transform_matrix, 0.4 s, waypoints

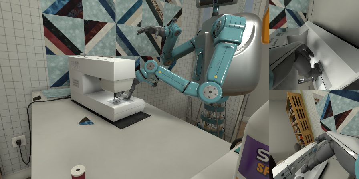R 459 51 425, 36 83 -43, 93 -27 27, 96, tips 15 -12 123, 21 106 124, 4 106 125. L 549 302 85, 34 51 -79, -85 53 -2, 16, tips 18 -25 107, 18 -68 107, 6 -44 74. Camera 340 1011 323, 19 -95 -25, -98 -20 3
right matrix: -0.104 0.925 0.365 0.459 0.493 -0.271 0.827 0.051 0.864 0.266 -0.428 0.425; gripper: 0.096; thumb: 0.015 -0.012 0.123; index: 0.021 0.106 0.124; middle: 0.004 0.106 0.125
left matrix: -0.411 -0.846 0.340 0.549 -0.673 0.533 0.513 0.302 -0.615 -0.018 -0.789 0.085; gripper: 0.016; thumb: 0.018 -0.025 0.107; index: 0.018 -0.068 0.107; middle: 0.006 -0.044 0.074

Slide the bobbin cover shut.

left matrix: -0.420 -0.846 0.330 0.519 -0.666 0.534 0.522 0.269 -0.617 -0.001 -0.787 0.136; gripper: 0.014; thumb: 0.018 -0.027 0.106; index: 0.018 -0.068 0.108; middle: 0.006 -0.044 0.075
